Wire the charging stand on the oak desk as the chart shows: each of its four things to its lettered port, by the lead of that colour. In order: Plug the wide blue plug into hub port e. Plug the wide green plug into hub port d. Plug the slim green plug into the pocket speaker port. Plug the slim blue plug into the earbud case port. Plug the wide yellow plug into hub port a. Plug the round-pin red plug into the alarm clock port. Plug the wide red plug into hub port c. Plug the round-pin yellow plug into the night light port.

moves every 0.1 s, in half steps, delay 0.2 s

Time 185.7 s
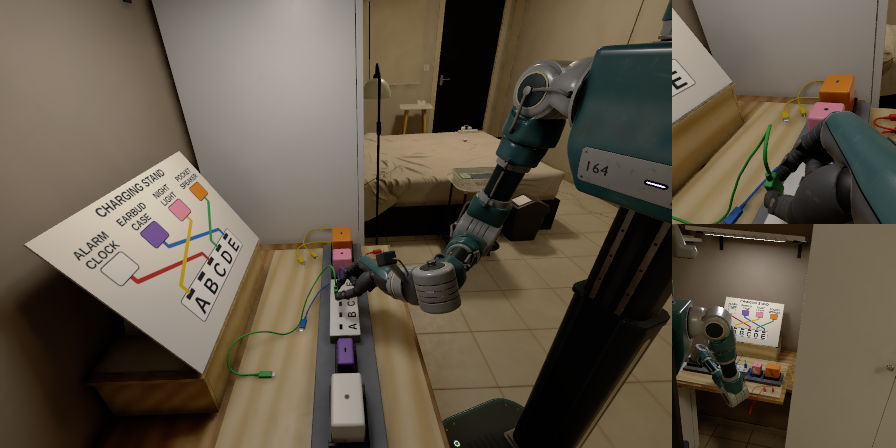C529 R497609379422562507496483598003t516534625i516559625m507545563r490543556l478542551e588600414

Rt500508498i501494499
Ri501493498m500499501r499500500
Rl501500501
Rr500500501
hold
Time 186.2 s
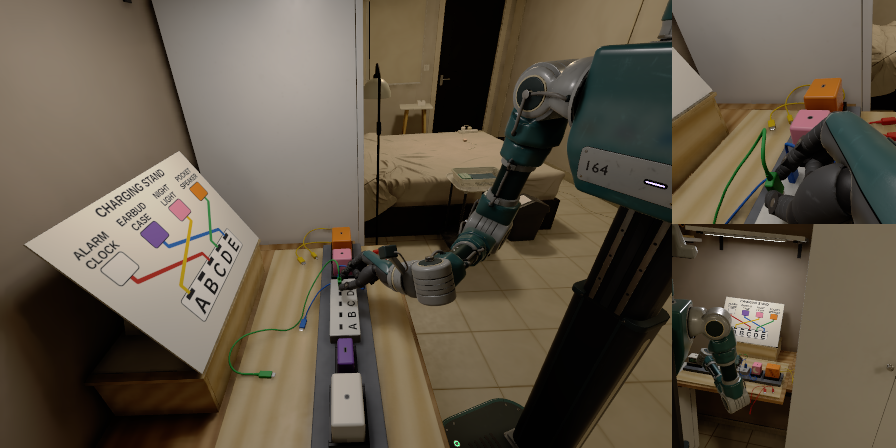C529 R497611385421561508497483598004t515534625i515561626m507545563r490543556l478542551e591601416

R503506500503504503500
R502516506506510510500
R502520506505510512500
R503516503
R502510499
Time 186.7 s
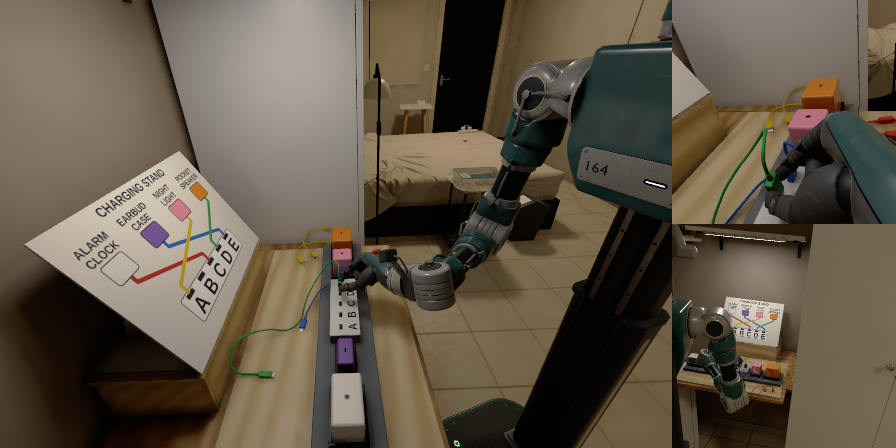C529 R497613386419558513502480598004t515534625i515560626m507544564r490543557l478542552e591601414

R503506497
R502502496
R503502497494496500500
R503502500487498501500
R503504503482506500500
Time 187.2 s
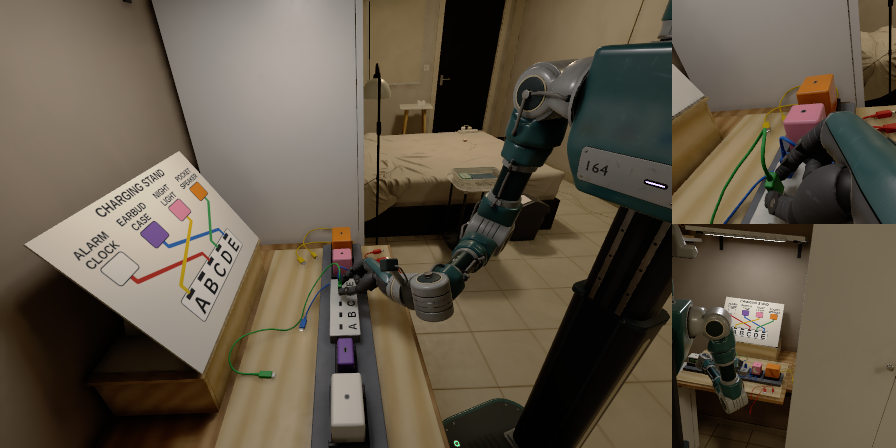C529 R497615386419556514503480598003t515534625i515560626m507544564r490543557l478542552e592601414

R501506504482508500500t501510497i502490497
R501506504484502500500t501512497i502489497
R501506504490496498500t501513496i502487496m500501499r500500499l500500499
Rt501515495i501486495
Rt501517494i502485494
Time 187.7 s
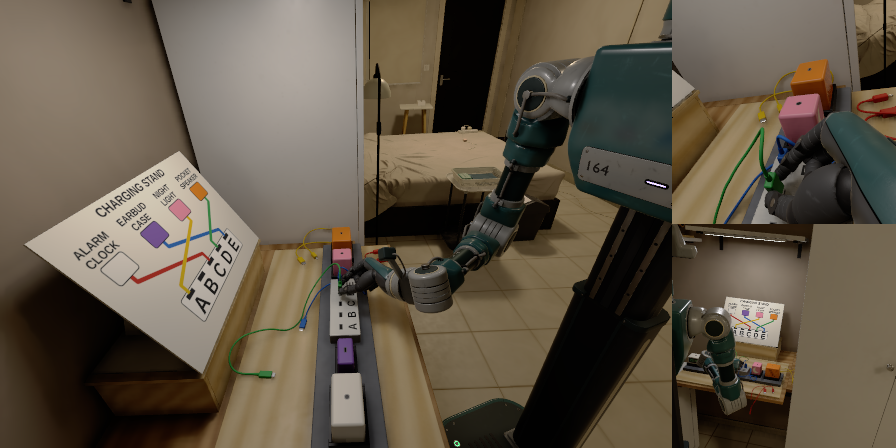C529 R497616386418557507505494600003t515534625i516560625m507544564r490543557l478542552e594601414

R500506500500500500500i502484494
hold
hold
hold
Rt502524491i504478491
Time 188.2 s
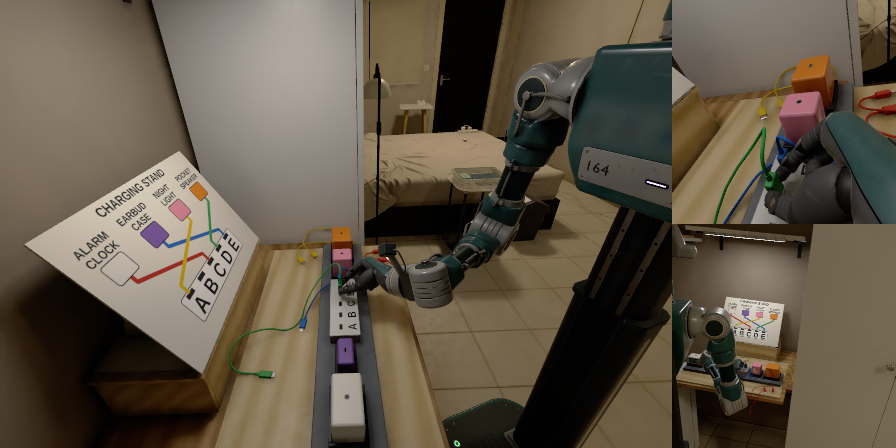C529 R497616387418558506504495600003t515534625i516559625m507545563r490543556l478542551e594601415

R501504502500498500500t503527489i505475489
R501506502t503528488i505474488
R500508503500498497500
R498510501500498497500
R500510500
hold
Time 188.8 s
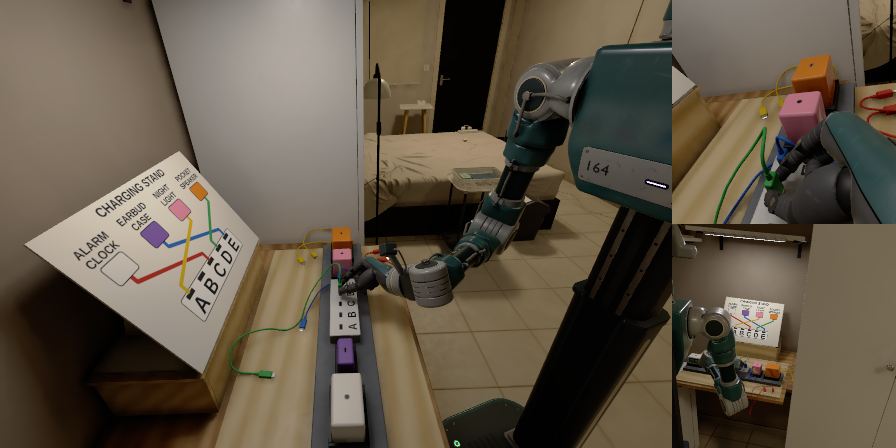C529 R497616387419558505502495600003t517535624i516559625m507545563r490543556l478542551e595601416

hold
hold
R497510500502498499500
R497510500502496499500
hold
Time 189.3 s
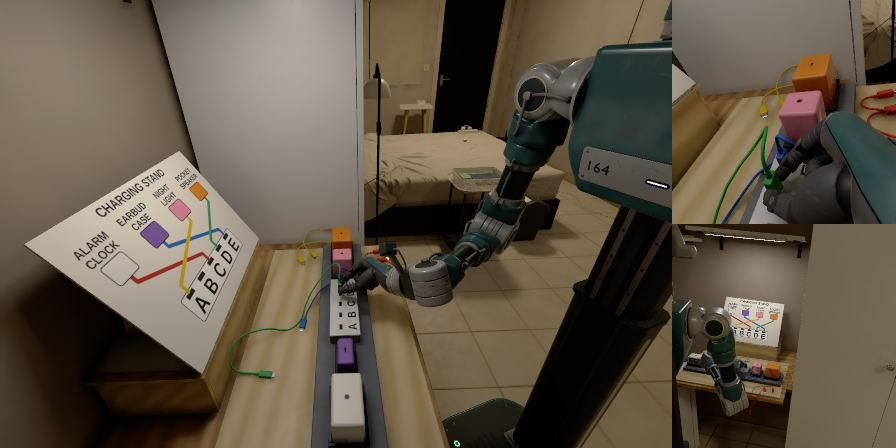C529 R497616387418558504501495600002t517535624i516559625m507545563r490543556l478542551e595601416

hold
R499510498
hold
hold
R502504499t500526489
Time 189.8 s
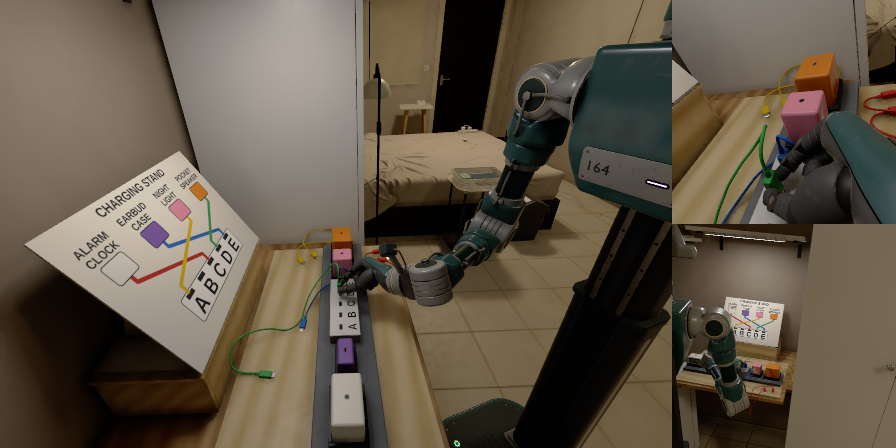C529 R497617387418558503500495600002t518535624i516559625m507545563r490543556l478542551e595601417

R503500500t499519493i503481493m499500502r500499502l500499501
Rt498506498i501494498m499499504r500499504l501498505e497498508
R501500502500500500500t497496500i499503500m499499509r500498508
Rt497494500i499504500m500499505
R502500499i499504500m500500503r500499505l500500502
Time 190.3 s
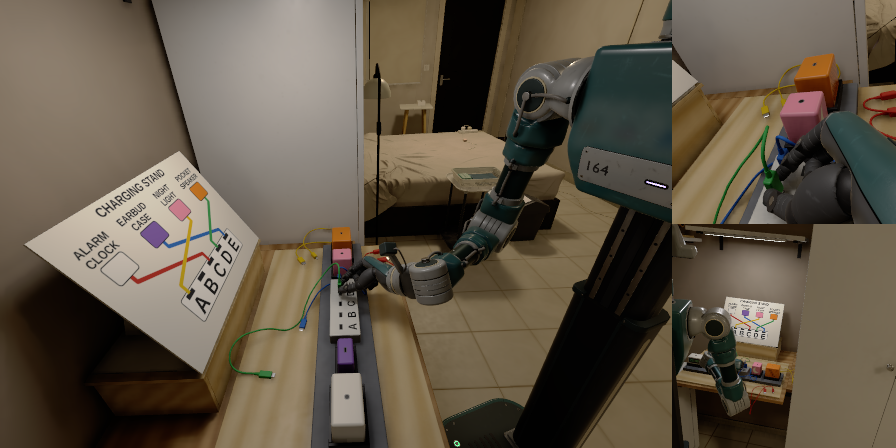C529 R497616387419558503500495600004t517534624i516561625m506544567r490541561l479540555e595601418

R502498499t499497500i500503500m500500502l500500502
Rt500499500i500503500r500500502
Rm500500502l500500502
Rt500501500i499503500m500500502
R502496499t500502500i499500500m500500502l500500502
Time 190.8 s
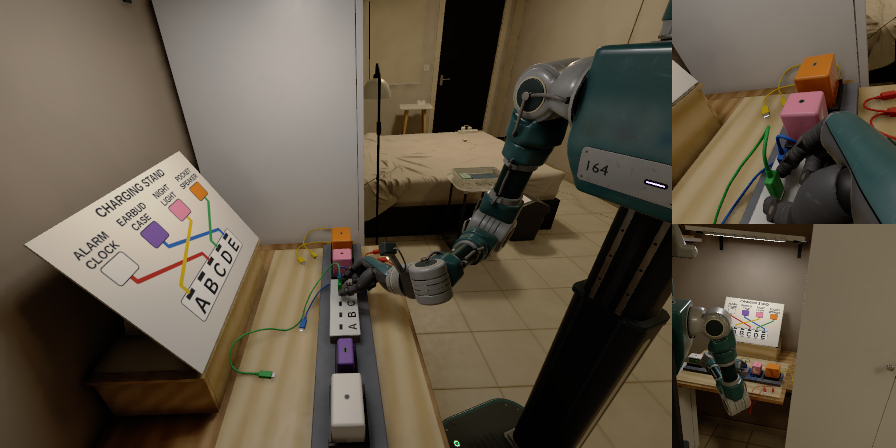C529 R497616387419558503500495600010t515529624i516564625m506544572r490540566l478539558e595601418

R501486502t500505499i500497500r500500499
R501476502t501512497i502490498m500500498r500500497l501500499
R500470503t502519494i503483494m500500497l501500497
R500468500t502514496i502487496m500500497r500500497
Rt500505499i500496499m500500497r500500497l501500497
R503492500t499498501i499503501m500500497r500500497
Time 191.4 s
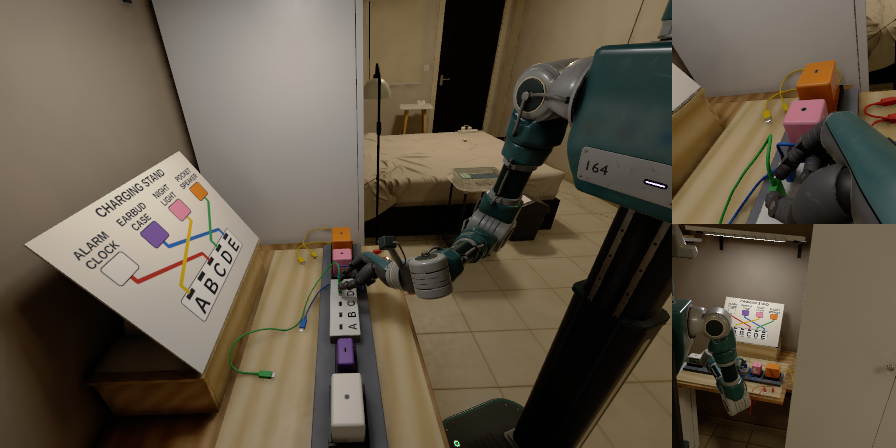C529 R497612388419558503500495600000t516538622i517556623m506544571r490540564l479540557e594600418

Rt499490503i498510503m500500502r500501503l500500502
Ri498510503m500500502
Ri499506502m500500502
Ri500503500m500500502r499500502l500500502
Rt500504500i500497500m500500503
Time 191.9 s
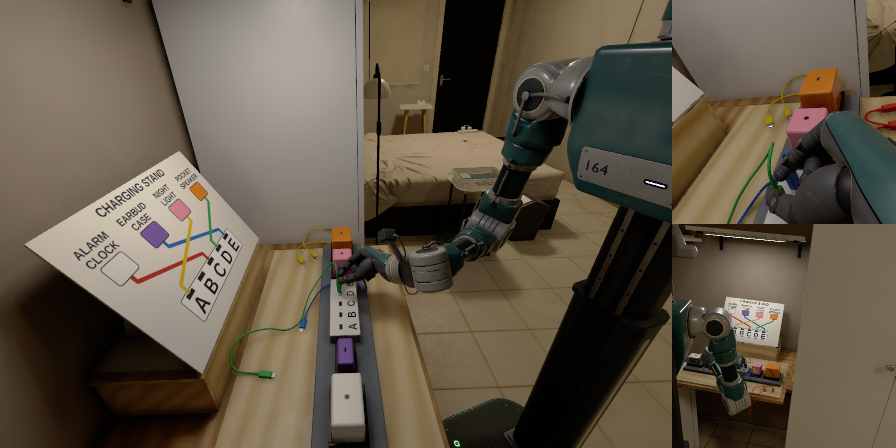C529 R497610388419558503500495600005t515533624i515562626m506544571r491541565l479539558e594600418

R502498499t500506500i501495500r500499501
Rt500506500
Rt500505500i501495500
Rt500505500i500495500
Rt500505500i500495500
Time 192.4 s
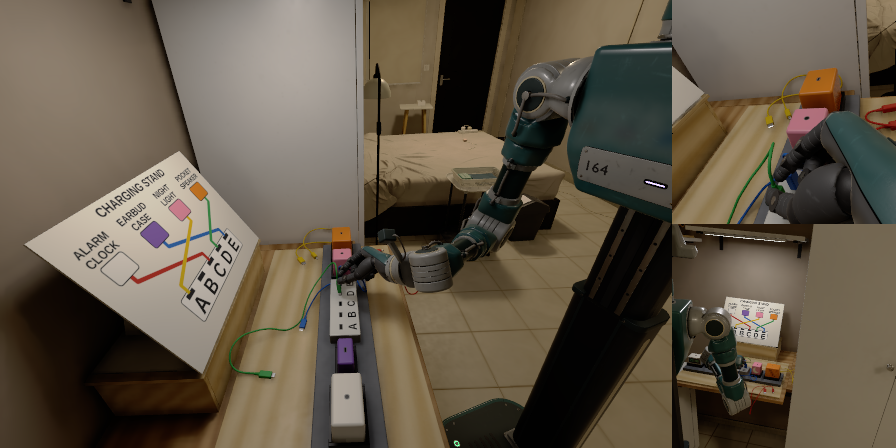C529 R497610388419558503500495600000t515537625i516558626m506544574r490540566l479539560e594600418

Rt500506500i501494500
Rt500505500i501494499
Rt500506499i501493498
Rt500508497i501491497r500500499
Rt500502499i500498500m500500499l500500499
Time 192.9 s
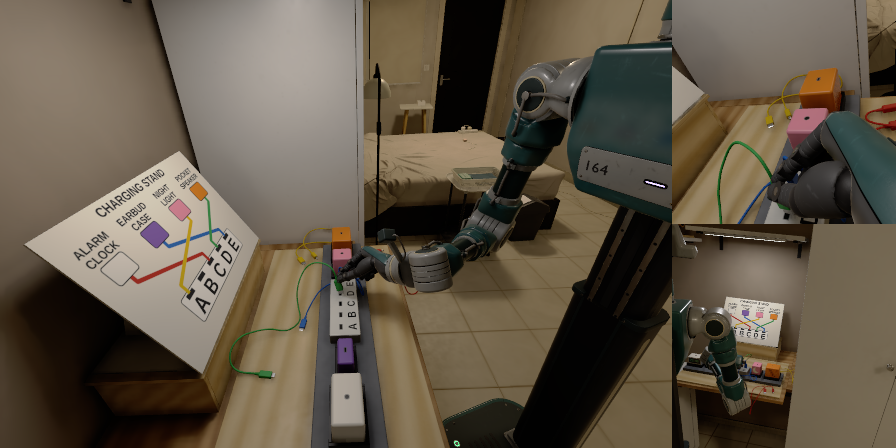C529 R497610388419558503500495600000t515541626i517553626m506544574r490540566l479539560e594600418

Rt501504498i501496499
Rr500500499
Rm500500499
Rt500505498r500500499l500500499
Rm500500498r500501499
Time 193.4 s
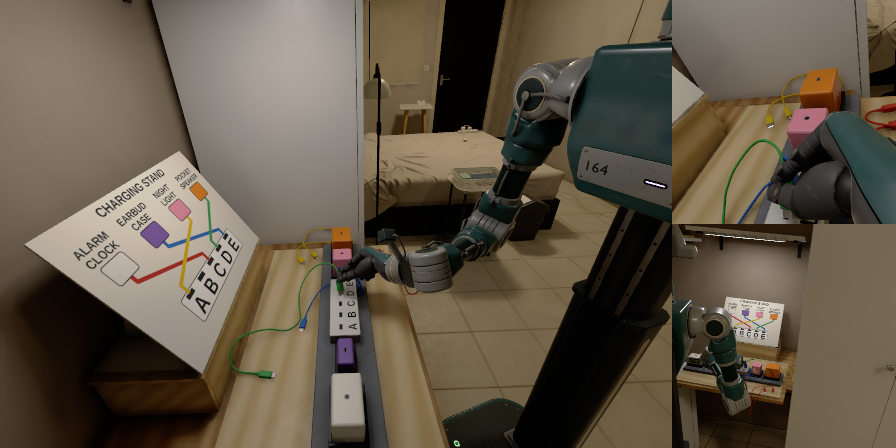C529 R497610388419558503500495600000t515541625i517552626m506544572r490540564l478539558e594600418

Ri500496498r500501498l500500499
Rl501500499
Rt501506498i501495498m500500498r500500498l501500498
R503486497t500504498i501496499m500500499
R505454493502496499500t500498499i500502500m500500501r500500501l500500501e501502492
R497428479506484498500t500489500i499510501m500500503e494502487
R477426446514460495500t500486500i498514500m500500504r500499503l500499502e473498500
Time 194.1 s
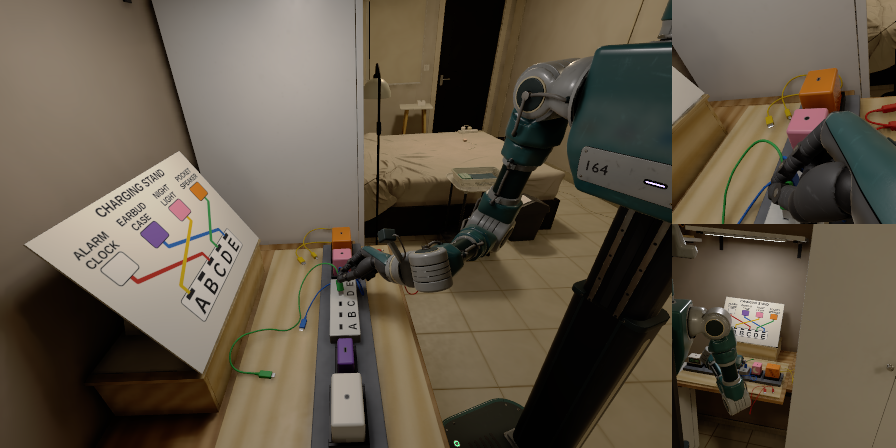C529 R497608388419558503500495600000t515541624i517553626m506544570r490541562l479539556e594601417

R457436418522438494500r500500502l500500502e448490519
R449448403529426496500r500500502e434484534
R452456401530422498500l500500501e429478541
R461466398531420502500e428472545
R468470400532420506500e427464551
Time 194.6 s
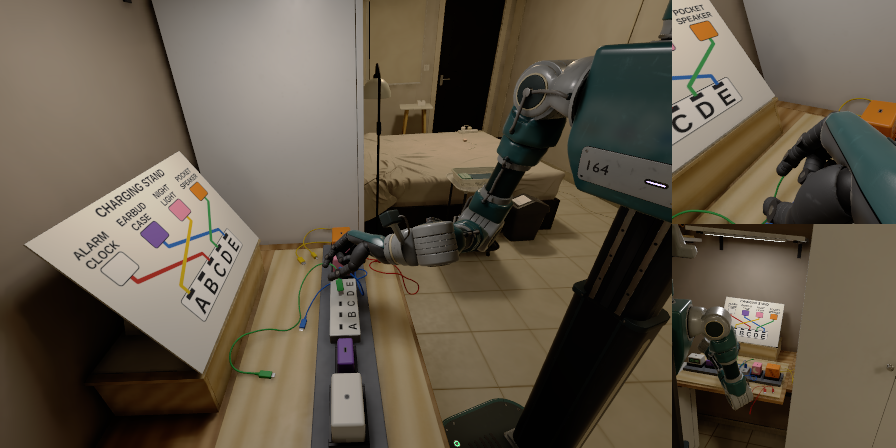C529 R489592370426563478457479588013t515527624i515566626m506544574r490540565l479539559e581598421

R476476404533422511500e429458552
R480480408533422513500t500501500e429450552
R488486414532422515500e430444554
R495492422531424518500e430438554
R500496431531424523500e431432552
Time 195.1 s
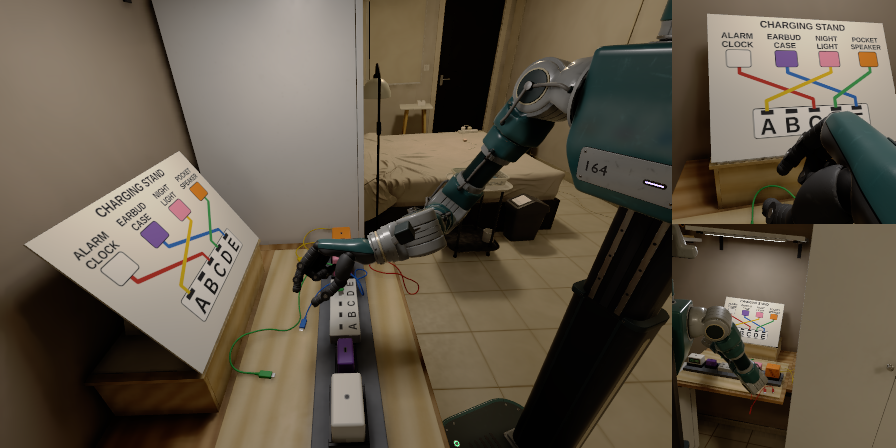C529 R482586345445570454417455533013t515527624i515567626m506544574r490540566l479539559e563587432

R504502441530424525500e433424548
R507506451528424526500e435416544
R510510460528424529500e432406538
R512516471526424530500e429396531
R513520481524426530500e425384518
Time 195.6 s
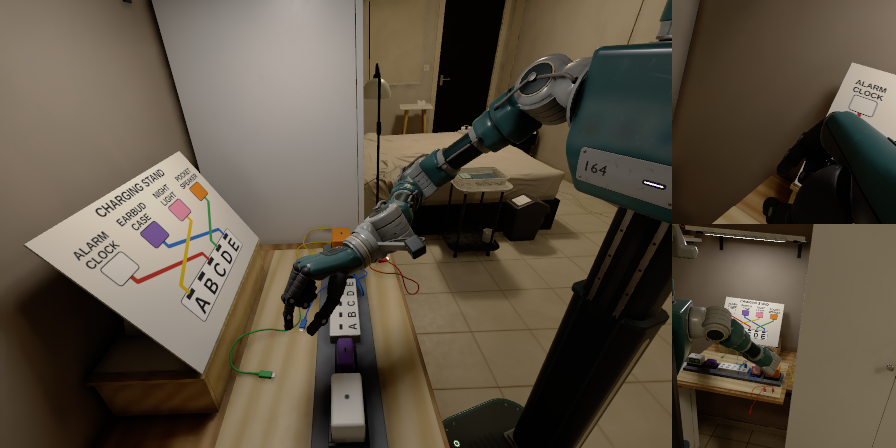C529 R482586329464575444429439465013t515528624i515567626m506544574r490540566l479539559e546569442

R512522495521428530500
R511524506521428530500
R509528519522428528500
R507530529522426528500
R507532539521426527500e464444462
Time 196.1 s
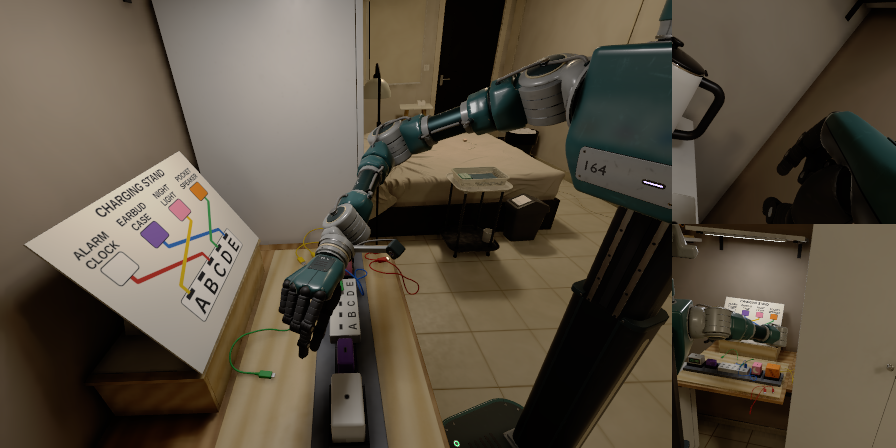C529 R485592326479579442484439423013t515528624i515567626m506544574r490540566l479539559e529541442

R507532550522424526500e473466460
R505532560523424523500e475478453
R501528571523422520500e474480446
R502526584524420519500e475482442
R500520596526420514500
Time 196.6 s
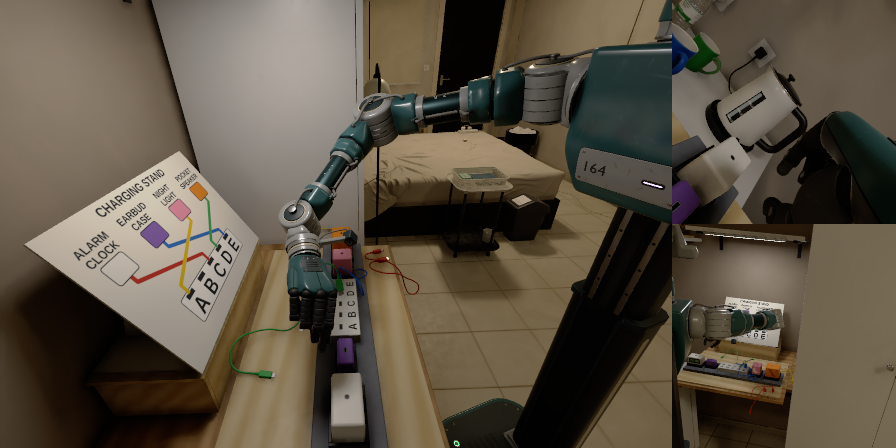C529 R487600338495586449549457424013t515528624i515567626m506544574r490540566l479539559e521531432

R499512610529420512500
R499506620532424506500
R499496626535430501500
R502490623536438495500
R504486611533450492500
